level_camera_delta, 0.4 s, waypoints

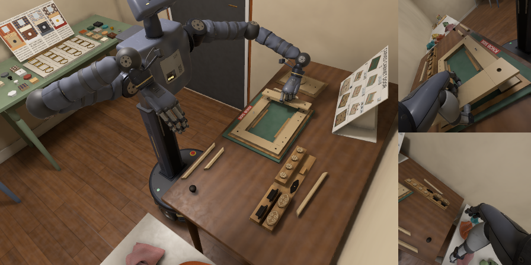R -158 600 637, 0 100 0, 79 0 -62, 96, tips 15 -12 123, 21 106 124, 4 106 125, -13 107 122, -28 104 102. L 356 998 1131, 0 100 0, 61 0 79, 28, tips 16 -18 107, 16 -77 108, 6 -45 63, -10 -42 56, -22 -41 51. Base. Camera 1052, -8 72 68, 99 11 0

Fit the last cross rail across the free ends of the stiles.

R500500500t500500500 L500512501501500500485t501484495i503517493m500501501r500500500l500500500
